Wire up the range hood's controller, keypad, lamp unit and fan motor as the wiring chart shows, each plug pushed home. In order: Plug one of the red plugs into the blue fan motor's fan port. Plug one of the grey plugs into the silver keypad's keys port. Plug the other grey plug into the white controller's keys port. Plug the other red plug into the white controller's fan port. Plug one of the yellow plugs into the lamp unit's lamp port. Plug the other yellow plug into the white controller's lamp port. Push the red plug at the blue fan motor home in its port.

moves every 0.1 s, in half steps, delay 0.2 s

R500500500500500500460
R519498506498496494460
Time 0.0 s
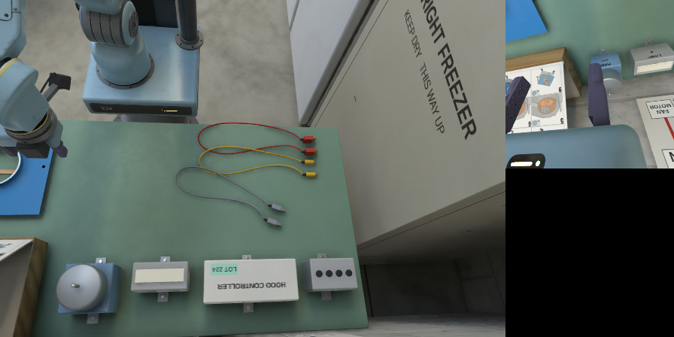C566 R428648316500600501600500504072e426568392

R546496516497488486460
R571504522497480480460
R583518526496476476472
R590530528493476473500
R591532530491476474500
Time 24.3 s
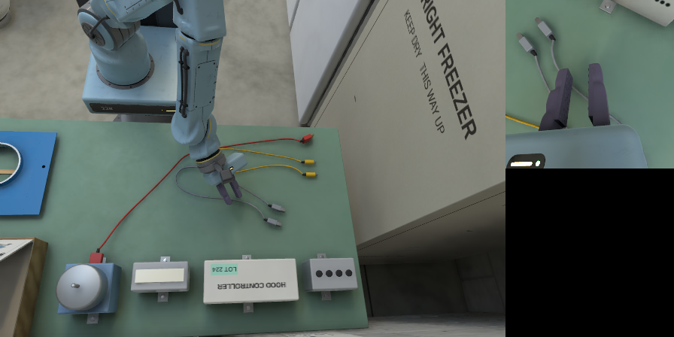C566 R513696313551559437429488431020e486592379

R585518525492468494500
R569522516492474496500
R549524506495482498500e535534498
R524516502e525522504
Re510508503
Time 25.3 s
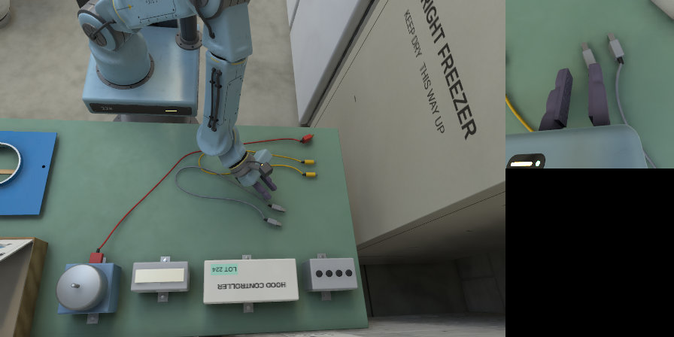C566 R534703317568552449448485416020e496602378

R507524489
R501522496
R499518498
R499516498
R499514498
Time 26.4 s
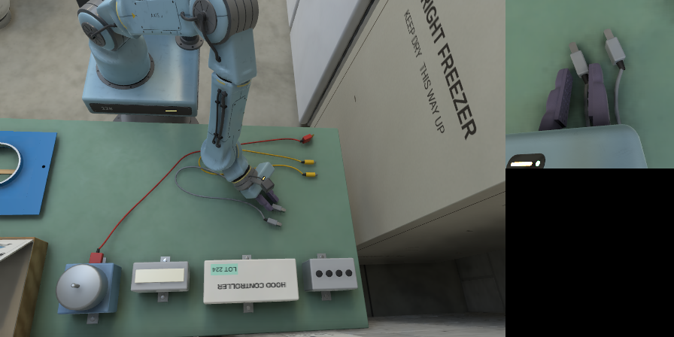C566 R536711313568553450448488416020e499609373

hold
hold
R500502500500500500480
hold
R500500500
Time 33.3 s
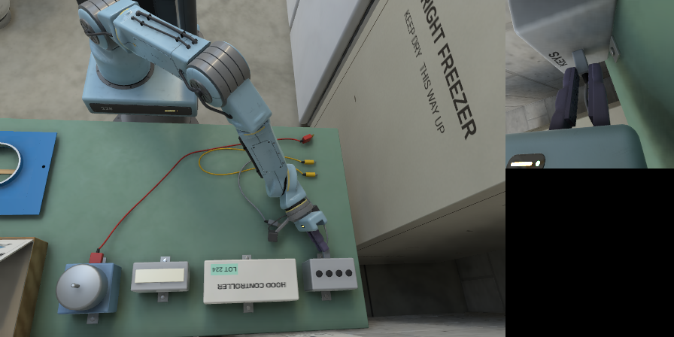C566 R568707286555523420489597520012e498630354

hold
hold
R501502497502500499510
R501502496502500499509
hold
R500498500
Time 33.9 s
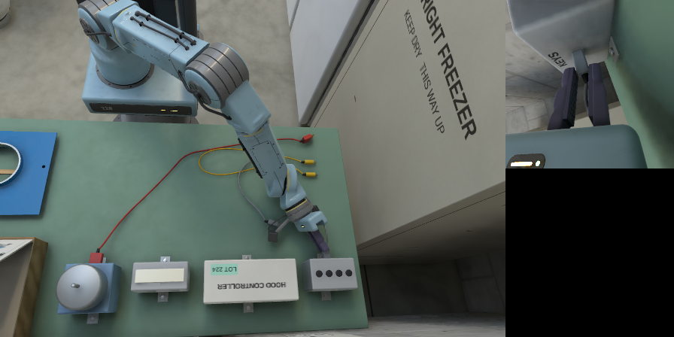C566 R568707286555523420489597520018e498630353

hold
hold
R495498510
R488494519499500503500
R485476522495496510500
R482458521490490518500
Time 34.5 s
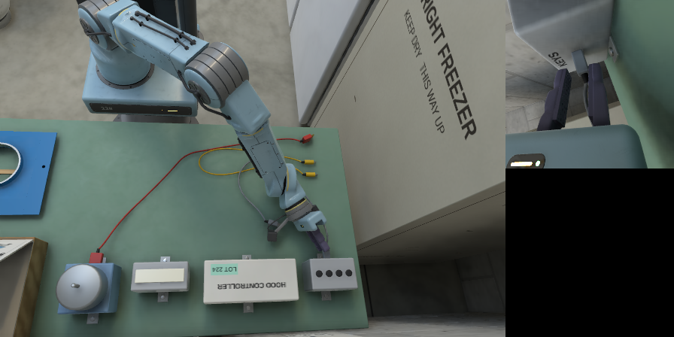C566 R567707287555523420489597521021e497630353

R479460520485486524500
R477472519484484527500
R476482517483482529500
R474484517483482529500
R476490515485482529500
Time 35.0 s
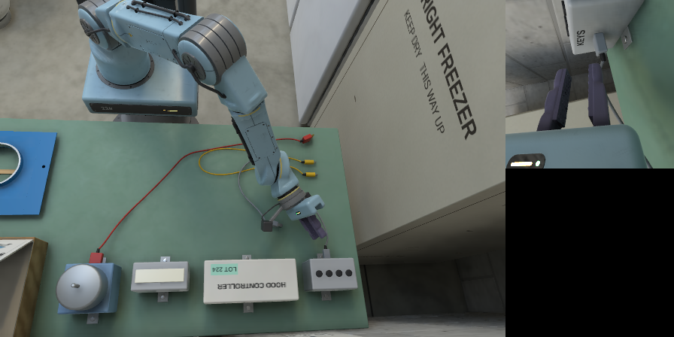C566 R562698292559525423468595507021e495619358

R476490515485480529500
R474492516483480529500
R474494517483482529500
R476496515483480529500e486478509
R475498513482480527500e485480505
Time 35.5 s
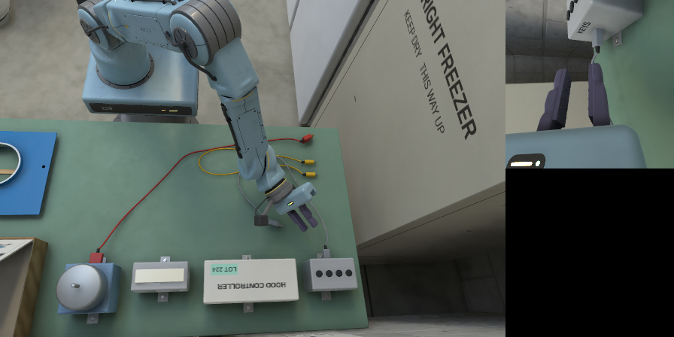C566 R554695297565531431443580482021e492609363

R472498512482480527500
R474498516482480527500
R473498514484480527500
R473500514483480525500
R473502514481480526500
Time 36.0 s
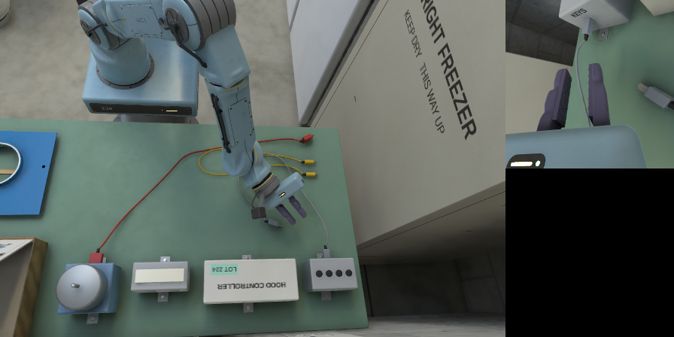C566 R547695301569537438431558458021e488604365

R470504512480478526500
R472504512481478526500
R472506512481480526500
R472506512479480524500
R472508512479478524500
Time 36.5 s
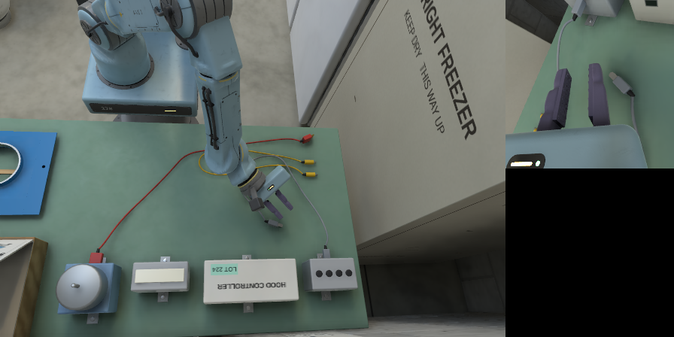C566 R540695304571543444430535437021e487601367

R472508510479478524500
R474510509479480524500
R474514509478480522500
R475520507478480522500
R482528502479482520500
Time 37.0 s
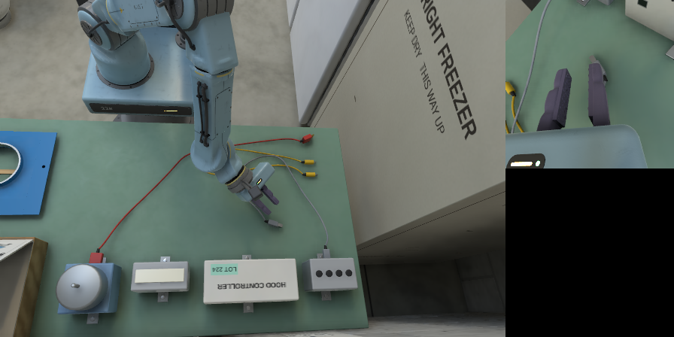C566 R532698308571549450441502419021e488600370

R493532498484486516500
R497522497491492510500
hold
hold
hold
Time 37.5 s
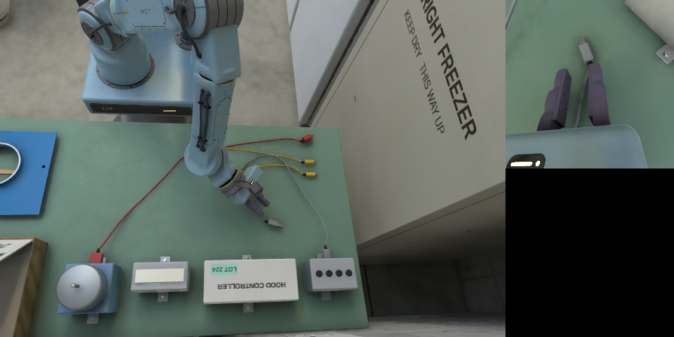C566 R529704308571551451451485414021e492604369

R510504492504500499500
R520508485506502498500
R525510481506504500500
R522508484506502500500
R515514488
R506524492
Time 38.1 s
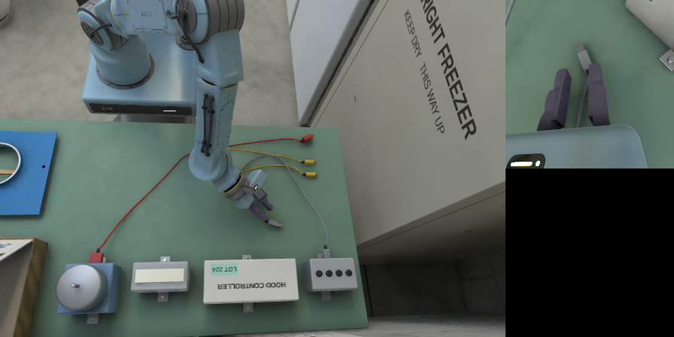C566 R533705304570553452450489414021e493607368

R503522497
R501518497
R499516498
R500516500
R502514499
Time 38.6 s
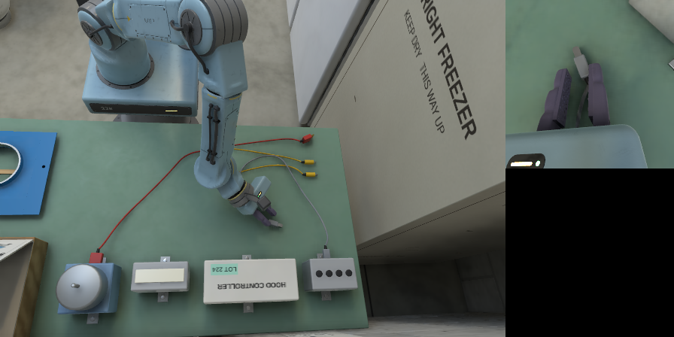C566 R534710303571553453450490414021e495611365

hold
hold
hold
hold
hold
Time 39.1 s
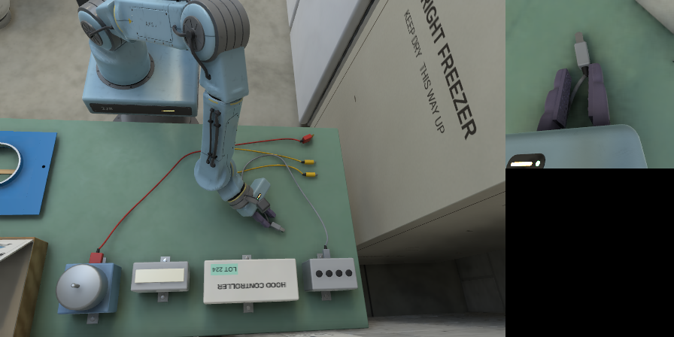C566 R534712303570553453450490414021e496612365

R497478503500506500500
R496458506500514500500
R495462510503522501500
R493480511503526503500
R491490512504526505500
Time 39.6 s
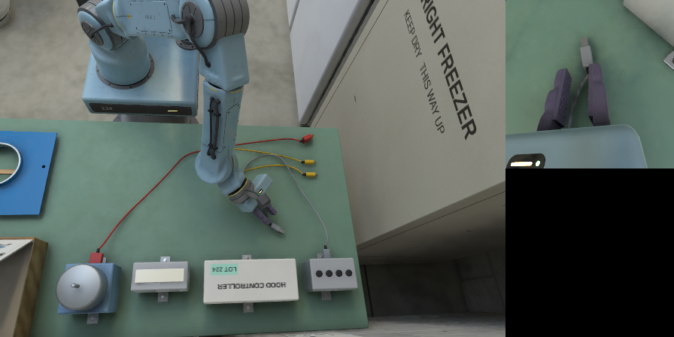C566 R534706304566554447442490419021e495607370

R491492512504524505500
hold
R499498503
R498500501500502500500
R501500502
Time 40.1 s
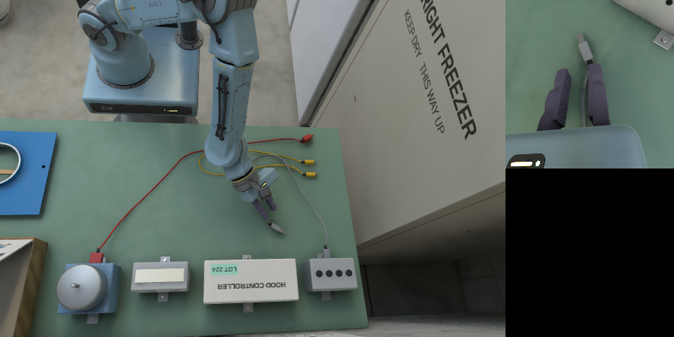C566 R532704306555557439430490429021e498604378

hold
hold
hold
R507502491496500501500
R515504482494500500500
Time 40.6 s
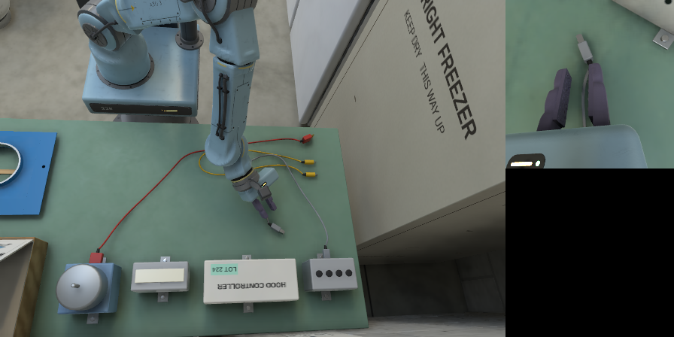C566 R532704306554557438430490429021e498604379

R519506481494500500500
R515506482496500499500e507516491
R510514486e506518487
R505520490e509520488
R501522496e509518490
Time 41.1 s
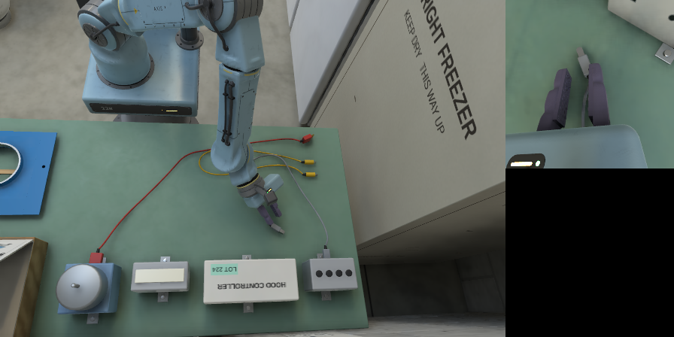C566 R536706301554554436430487430021e501609377

R499518498e507516491
R499516498e506514494
R499516498e506514494
R500510500e503508497
Re500502500
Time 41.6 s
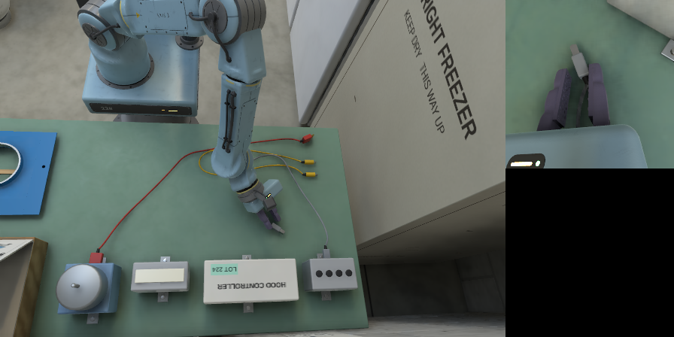C566 R536711300554554436430487430021e503613375

hold
hold
R497476503499504498500
R493456511499508498500
R490460520500512500500
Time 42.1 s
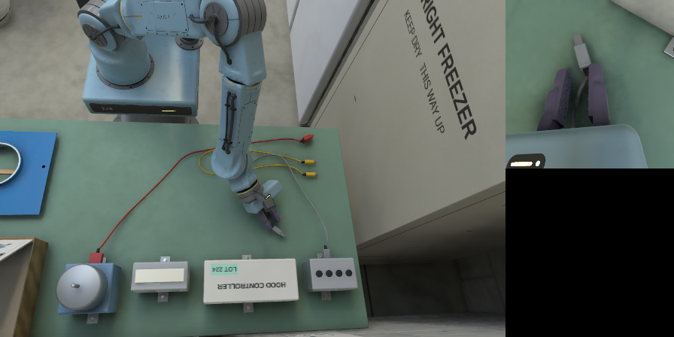C566 R536711300554554436430487430021e503613375

R486480522502514499500
R493492515
R496498506500504500500
hold
hold
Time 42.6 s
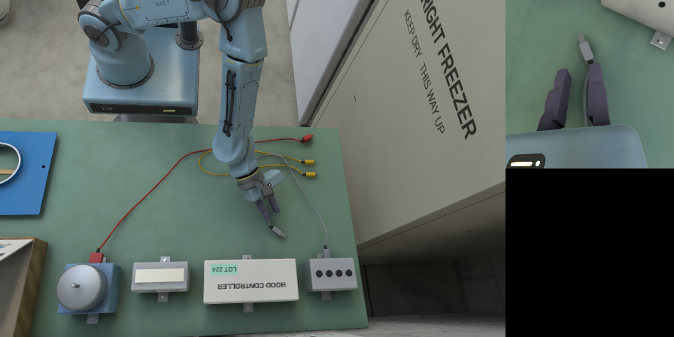C566 R533704305549554431424488437021e503607383

R507500489499500503500
R515500482499500504500
R518502479500500506500
R516502480498500505500
R509512484e518522502
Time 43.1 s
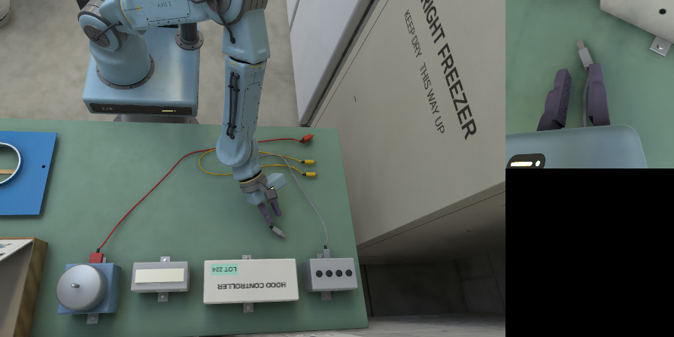C566 R536704301547555431424486437021e504609383

R503522490501502502500e520526502
R500522494e514522497
R499518496500500500500
R497516497
R497516499
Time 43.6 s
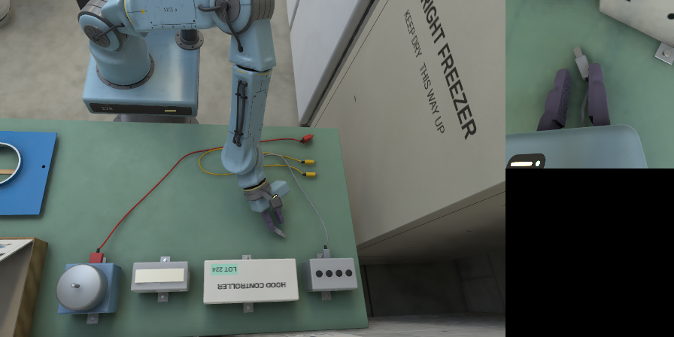C566 R537709299546555430424484438021e508614382

hold
R500506500
hold
hold
R503506501
R503508501
